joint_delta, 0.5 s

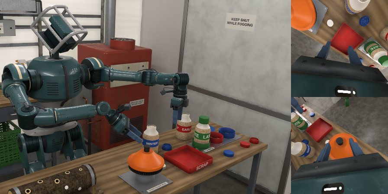R joints 77 11 -81 84 -127 46 29, 568 140 218, 50 62 -60, 78 -62 1, 60. L joints 88 49 -73 64 -98 103 -142, 559 394 245, 1 -1 -100, -39 92 -2, 55. Torso joints 436. Base. Camera 1520 -683 797, -71 63 -30, 65 76 6

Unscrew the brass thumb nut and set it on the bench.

R492499499495494492499500 L500500500501500500502500 B500500500
